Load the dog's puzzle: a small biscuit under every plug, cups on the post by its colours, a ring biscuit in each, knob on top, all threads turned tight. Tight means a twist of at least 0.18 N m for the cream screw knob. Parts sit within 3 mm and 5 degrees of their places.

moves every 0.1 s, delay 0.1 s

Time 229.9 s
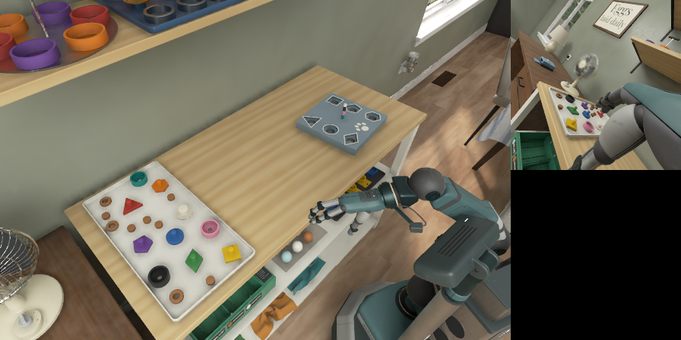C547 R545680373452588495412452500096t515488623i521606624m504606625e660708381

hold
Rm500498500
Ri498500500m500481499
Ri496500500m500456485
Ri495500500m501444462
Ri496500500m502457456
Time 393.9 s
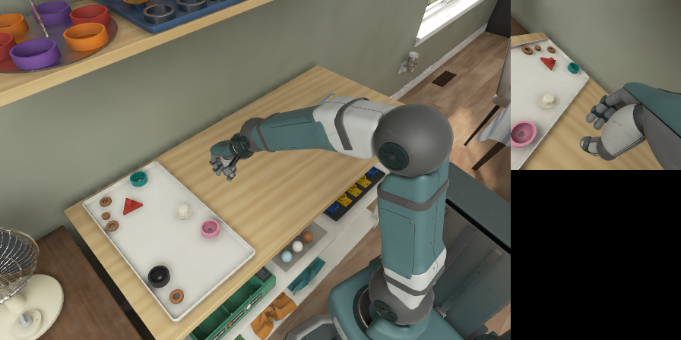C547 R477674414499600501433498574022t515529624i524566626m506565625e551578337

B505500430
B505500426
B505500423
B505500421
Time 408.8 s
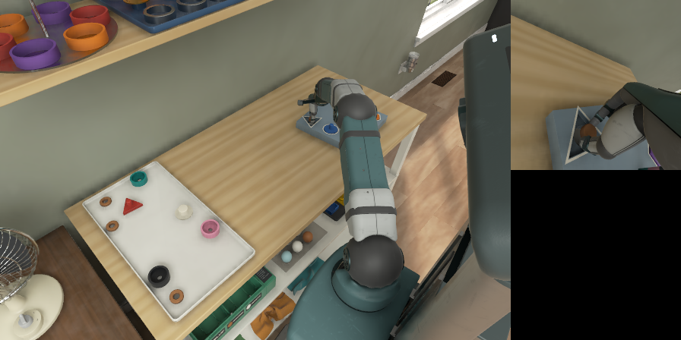C547 R552713527500600500500500600010t515529624i515563626m507544565e557626417

Rt500496500i500504500
Rt500493500i500508500m500500502
R499499499500499500500
R492493495500498499500t500497500i500504500m500499507
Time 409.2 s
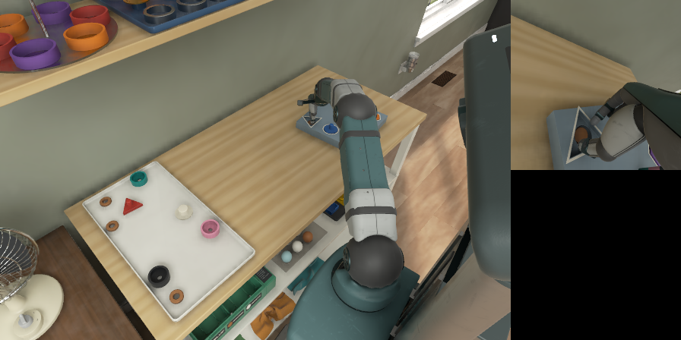C547 R552713527500600500500500600018t515524625i515569626m506544565e557626417

R483487489500496499500m500499507
R470485481500493498500m500500506
R460489474500491498500m500500502
R453493470500489498500m500500502
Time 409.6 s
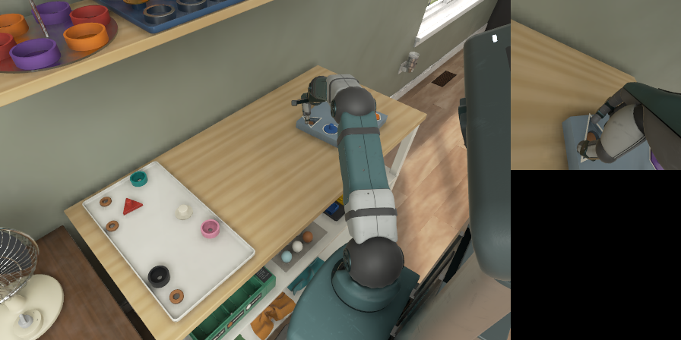C547 R543708521502600501492499600020t515522624i515571626m507543573e554620413

R452495469500489498500
R452497469501488498500
R451499469501488498500
R451499469500488498500
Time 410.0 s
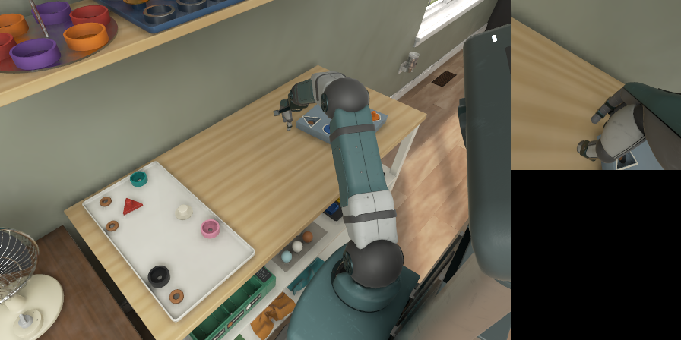C547 R523707508505600503475498597020t515522624i515571626m507543574e546609406

R451499469500488498500
R451499469501487498500
R450500469501487498500
R450500469501487498500
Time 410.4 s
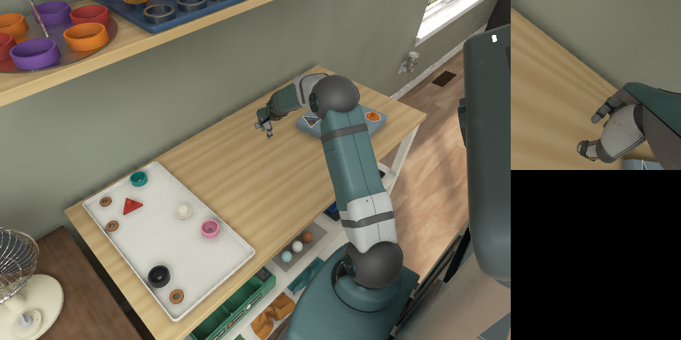C547 R503706495508600506457498590020t515522624i515571626m507543574e538604399

R450499469501487498500
R451499468501487498500
R451500468501487498500
R451499468501487498500
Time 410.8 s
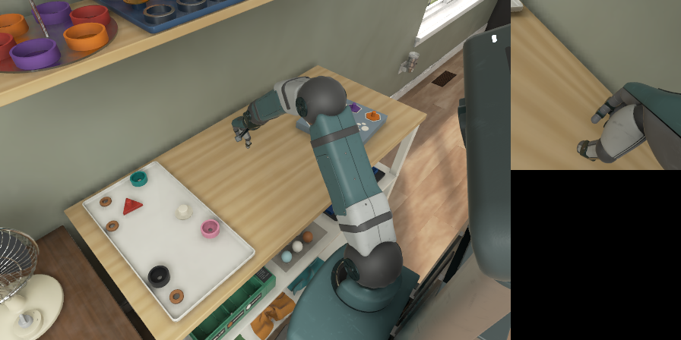C547 R482706481510599509440498580020t515522624i515571626m507543574e530601394

R450499468501486498500
R450499468502486498500
R451500468502487499500
R451500467502487499500
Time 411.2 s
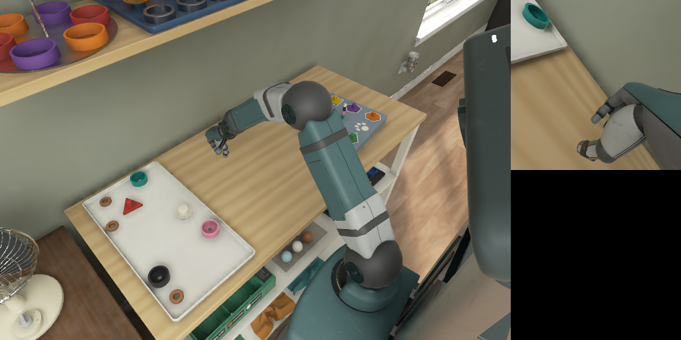C547 R462706468511598514425499566020t515522624i515571626m507543574e523600388

R451499467502487499500
R452499468502487498500
R451499468502487498500
R451500467502487499500
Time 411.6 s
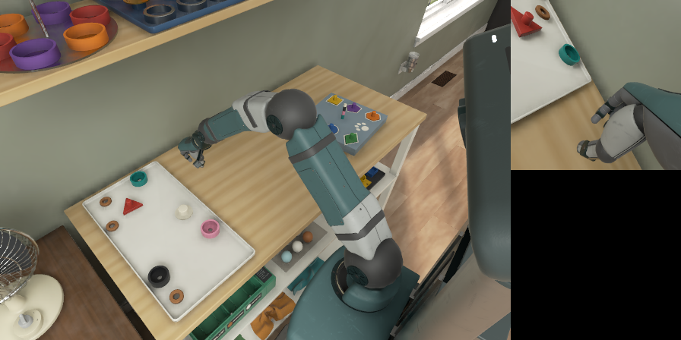C547 R441705455510598519413499550020t515522624i515571626m507543574e515602383

R452500467502488499500
R452499468502488499500
R452501467502488499500
R452502467502488500500
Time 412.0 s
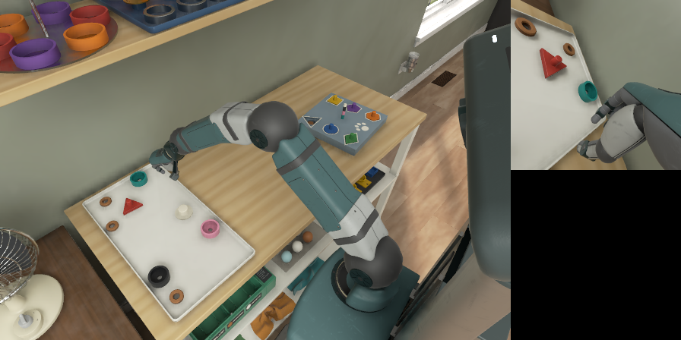C547 R421705442508597524406500533020t515522624i515571626m507543574e506605379

R452503468502489500500
R453505469502489500500
R457507470502490499500
R466509476501493500500
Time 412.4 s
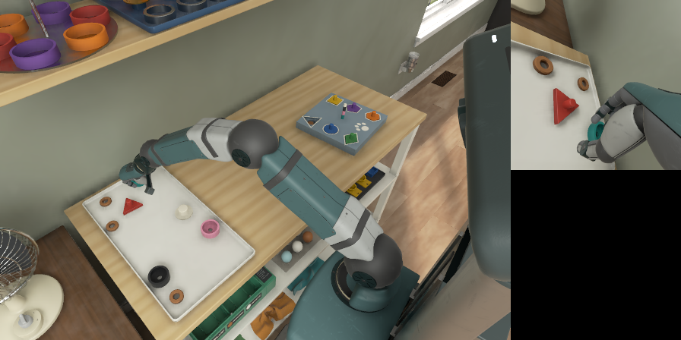C547 R401707429505596528401500516020t515522624i515571626m507543574e496613375

R477508484501496501500
R488505491500498501500
R496501497500499500500
hold
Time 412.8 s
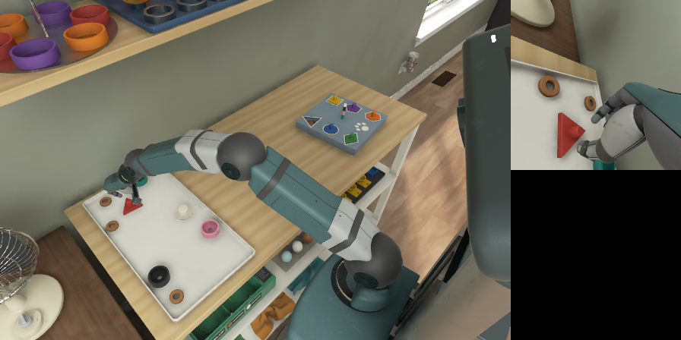C547 R392710423503596528401500511020t515522624i515571626m507543574e491619373

hold
hold
Rt500497501i500505501m499500505
Rt500486502i502516502m499504521
Rt500475500i505526500m498525542
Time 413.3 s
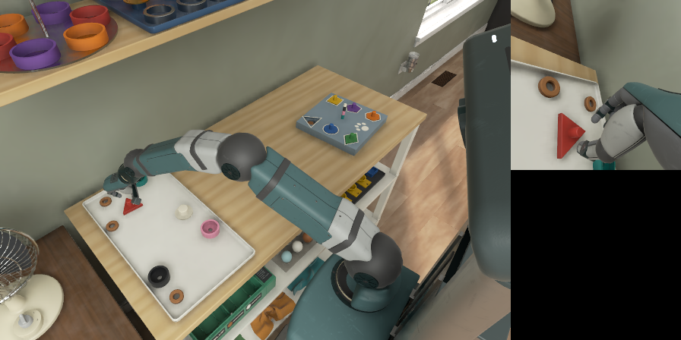C547 R392710423503596529401500511023t515521625i515574626m506543577e491619372

Rt500471498i507528498m498550546
Rt500478497i506519497m500558530
Ri504510498m502542510
Rt500495499m502521500
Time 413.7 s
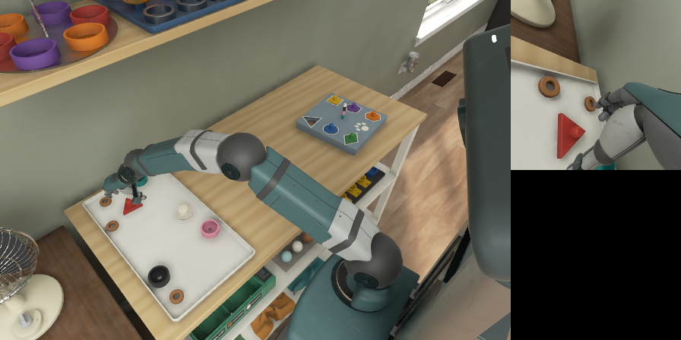C547 R392710423503596529401500511093t515490624i522604625m504594626e491619372

hold
R501499500t500505501i500495501m501494500
R508493505500502500500t500512501i500488501m501489500
R517486511499504501500t500514501i500488501m500489500
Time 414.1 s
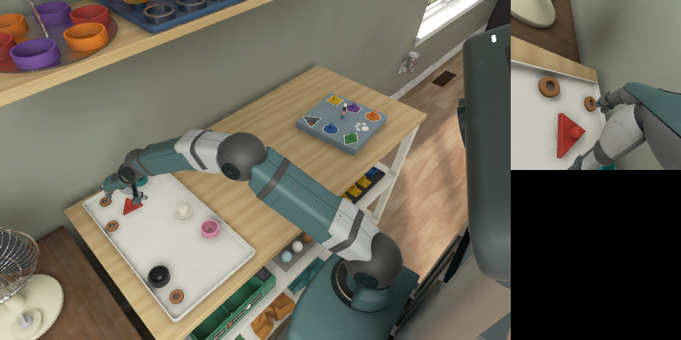C547 R393709423503596529401500511096t515491624i523602626m506602626e491619372

R530485520498507501500t500513500m500489500
R540489527498510501500t500512500i501493499m500488500
R546493530497511500500t500512500i501491499m500488500
R547495531497511500500t500513500i500490500m500488500
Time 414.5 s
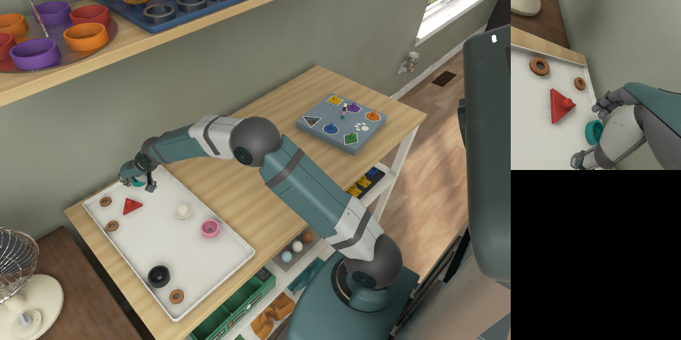C547 R407704432505597526403499522066t515507624i524589626m506587626e498611374

R548496532498512501500t500511500i500489500m500488500
R549498533498512501500t500510500i500488500m500488500
R548499533498512501500t500507500i500489500m500494500
R548499533498513501500t500502500i500494500m500496500
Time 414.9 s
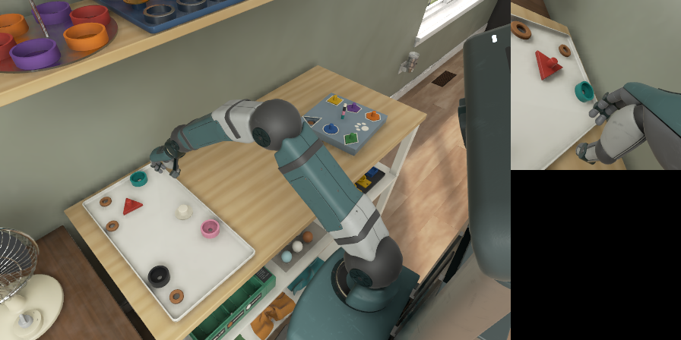C547 R427703445507597521408498539039t515520624i524575626m506573626e507604378

R549498533497513501500t500499500i500499500
R550498533498513501500t500503499i500498499m500497499
R548498532498513501500t500502500i500499500m500499500
R548499532498513501500t500503499i500497499m500498499
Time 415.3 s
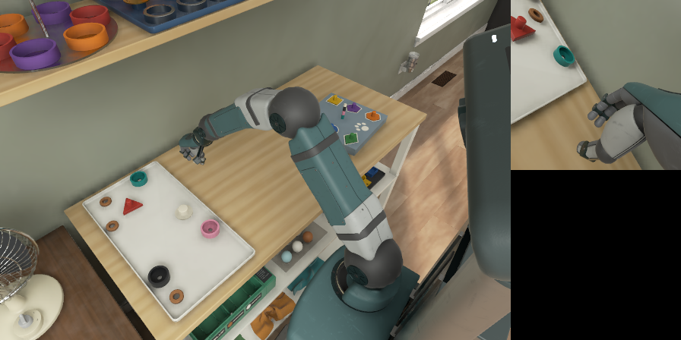C547 R447702458509598516418498557033t515522624i524571625m506570625e516600382

R549499533498513501500t500505499i500496500m500497499
R550499533498513501500t500499500i500500501m500501500
R550499532498513501500t500499501i500501501
R549499532499513502500i500502500
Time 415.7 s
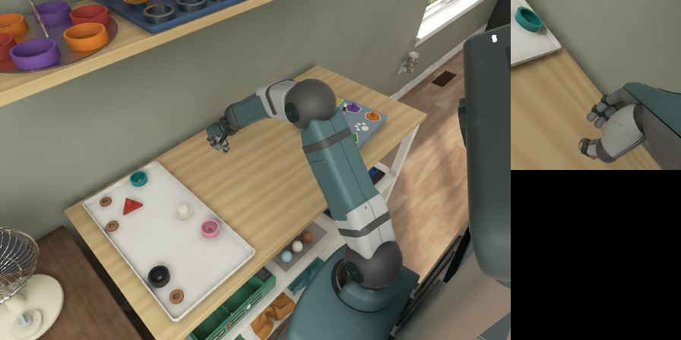C547 R468702472510599511430499572029t515525624i524569626m506569625e524599387

R549498532499513502500
R550498532499513502500
R550499532499513502500
R550499532499513502500
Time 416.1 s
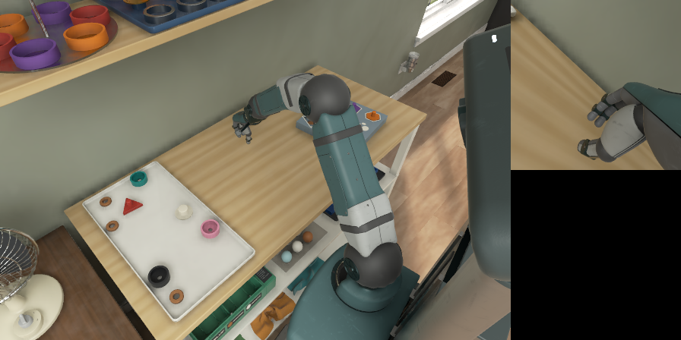C547 R488701485508599507446498584032t515524625i524570625m506570625e532599392

R550499532498513502500
R550499532499513502500
R550499532499512502500
R550499531499512502500
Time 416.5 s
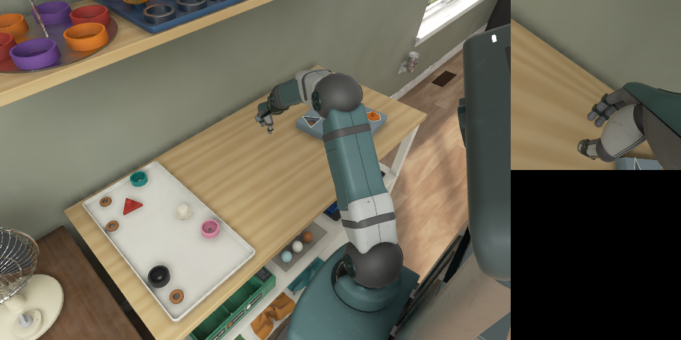C547 R509701499506600504464499593032t515524625i524570625m506570625e539602398

R550499531499512502500
R550499531500512502500
R549500531500511502500
R549501531500511502500
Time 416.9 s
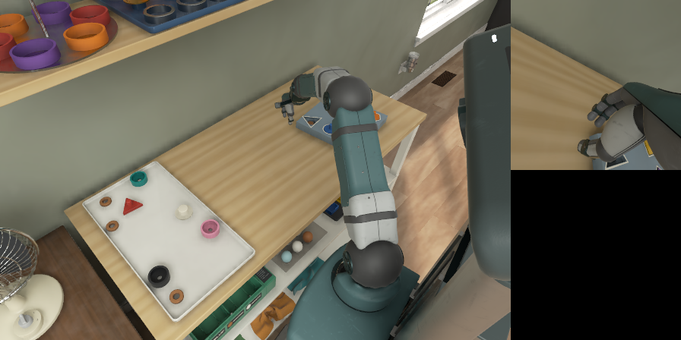C547 R529700512504600501481499598032t515524625i524570625m506570625e547607405

R548503530500511502500
R545505527500510502500
R535509521500508501500
R523511514500505501500
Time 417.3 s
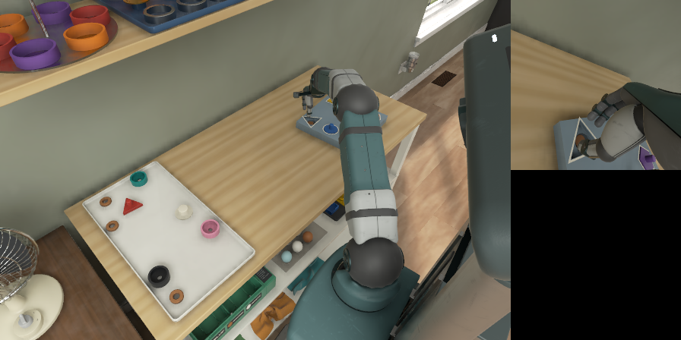C547 R549702524501600500497500600032t515524625i524570625m506570625e554617412

R512507506
hold
hold
R500500500
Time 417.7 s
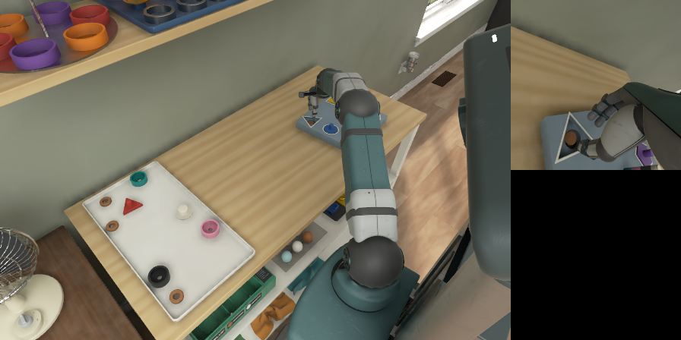C547 R553705527500600500500500600032t515524625i524570625m506570625e557622415

Ri500501500
Rt515506500i501511501m500505502
Rt540525492i502533497m500523504
Rt551545477i502554487m499557496
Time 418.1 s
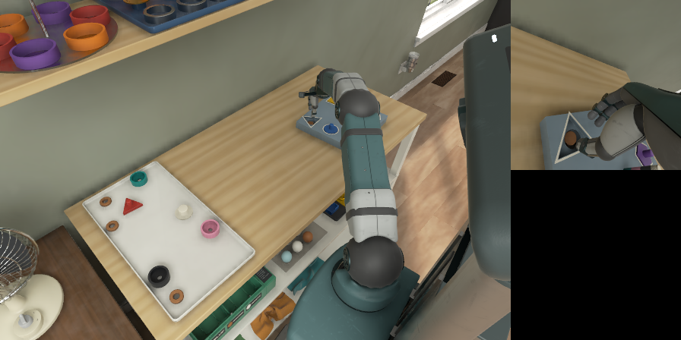C547 R553705527500600500500500600034t523526625i524576626m506573626e557622415

Rt538559461i502559474m498571479
Rt503561454i500538478m498554477
Rt488542467i500518485m499530479
Rt490519485i500506494m499506495
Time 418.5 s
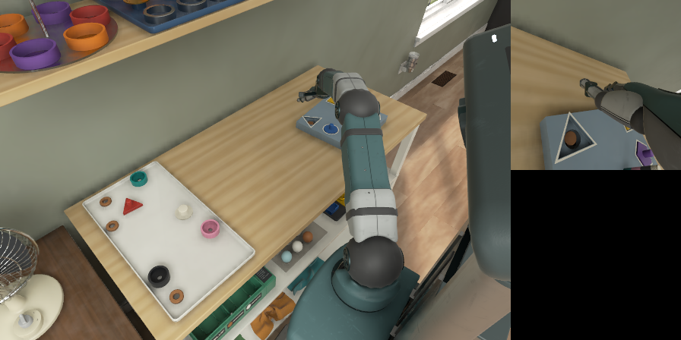C547 R553705527500600500500500600035t567591584i526637604m505645610e557622415

Rt497503499i497494506m499492506
Rt498486510i491464524m499452521
Rt488471513i491430527m500410501
Rt476458508i495420516m502410468
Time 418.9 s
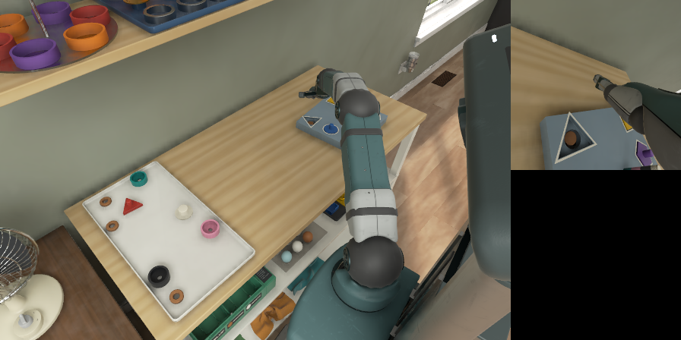C547 R553705527500600500500500600011t557596583i520621616m504622622e557622415

Rt467455495i499441502m503441452
Rt476469493i500469496m502480465
Rt485484496i500489497
Rt494493497i500495498m500499494
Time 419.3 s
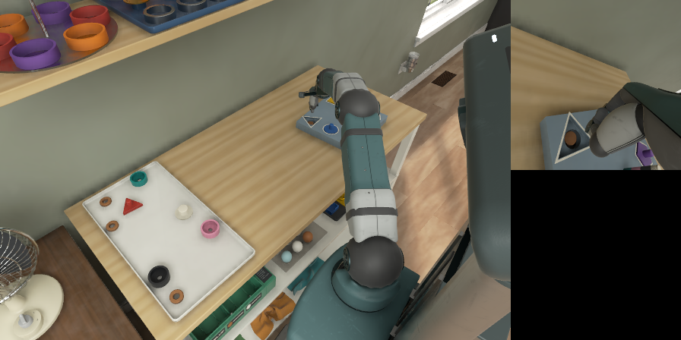C547 R553705527500600500499500600000t526549582i517552626m506544579e557622415

R499502500t497497499i501496499m500500496
R497513501i500502501
R495525502t499498499i500500501
R496526502t499499499
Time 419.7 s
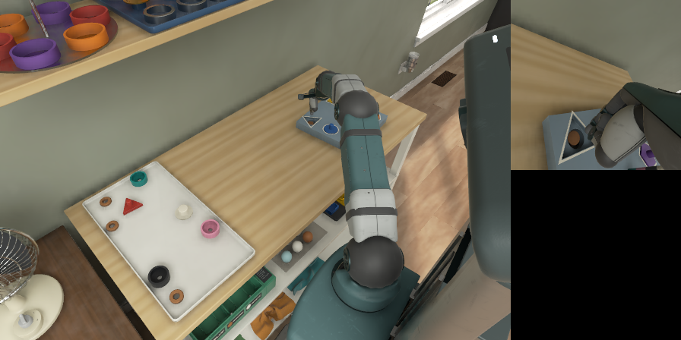C547 R552708527500600500499500600000t522545581i517549625m506544575e557623415

R498520501
R499512500i500499500
R500507500
R500503500
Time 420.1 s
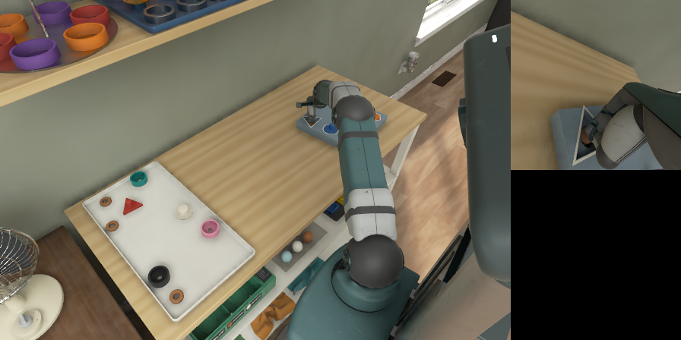C547 R551716527500600500499500600000t521544580i517548625m506544575e556628418

R500501499
hold
R501500499i500501500
R502500500
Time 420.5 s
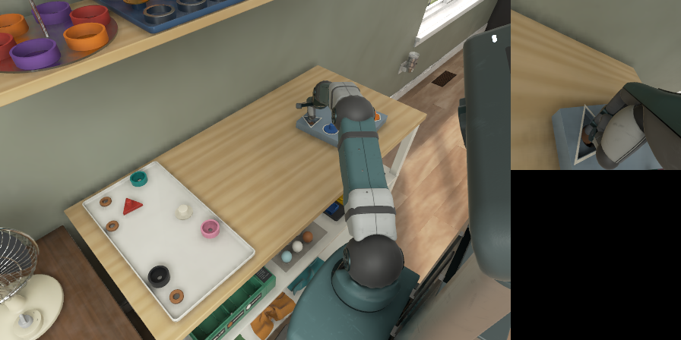C547 R551716527500600500499500600000t521544580i517547624m506544575e556628418

R502500500
hold
Ri500502501
R501497500
R501494500
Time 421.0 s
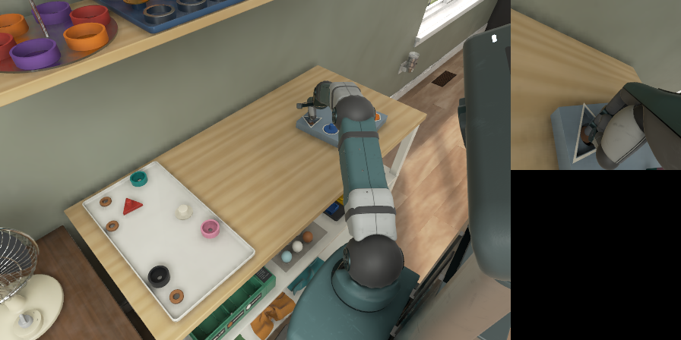C547 R552717527500600500499500600000t521544580i518546624m506544575e556628418

R502487500
R502480500
R502474500
R501474499
